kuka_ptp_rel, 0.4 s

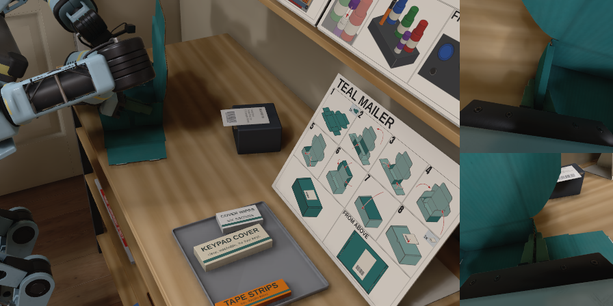R joints 141 16 -120 134 -142 103 -46, 493 -105 879, 86 -19 -47, -22 -98 0, 2. L joints 131 39 -103 120 -117 70 -106, 533 123 841, 47 -11 -87, -24 -97 0, 10. Torso joints 311. Base. Camera 108 -1347 1667, 37 72 -59, 89 -45 0

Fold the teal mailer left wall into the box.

R: PTP_REL {A1 -0.03, A2 -0.11, A3 0.04, A4 0.16, A5 0.03, A6 0.25, A7 0.16}
R: GRIP(0.0)
L: PTP_REL {A1 1.85, A2 0.21, A3 0.99, A4 0.63, A5 2.16, A6 1.81, A7 -1.33}
L: GRIP(0.0)
